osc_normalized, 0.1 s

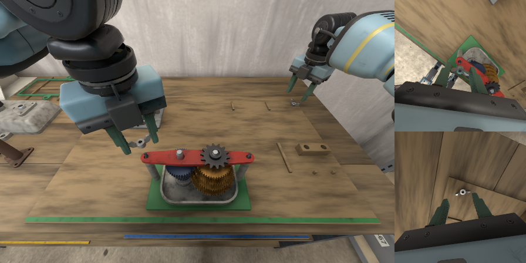R 700 -378 67, 3 -5 -100, -86 -51 0, 53. L 387 105 180, 0 0 -100, 50 -87 -1, 41. Base. Head 0 49. Camera 220 0 396, 66 0 -75, 0 -100 0

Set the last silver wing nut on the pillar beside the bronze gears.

[0.000, -0.005, -0.008, 0.008, 0.001, -0.012, 0.03, 0.000, 0.000, 0.000, 0.000, 0.000, 0.000, 0.97, 0.000, 0.000, 0.000, 0.000, 0.000]
